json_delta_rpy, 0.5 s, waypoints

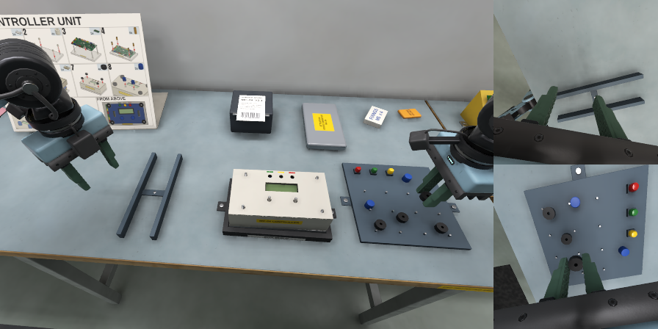R 483 -334 887, 1 0 -100, 100 5 1, 21. L 471 319 917, -1 0 -100, 88 -48 -1, 55. Base. Head 4 50. Camera 196 5 1293, 64 5 -77, 7 -100 0

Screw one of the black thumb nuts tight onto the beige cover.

{"right": {"position": {"x": -18.9, "y": 86.1, "z": 31.4}, "rotation": {"roll": -0.1, "pitch": 0.2, "yaw": 33.3}, "grip": 0.00}, "left": {"position": {"x": -0.3, "y": 0.1, "z": 0.3}, "rotation": {"roll": 0.0, "pitch": -0.1, "yaw": -0.1}}, "base": {"forward": 0.2, "left": 0.1, "turn_left": 0.0}}
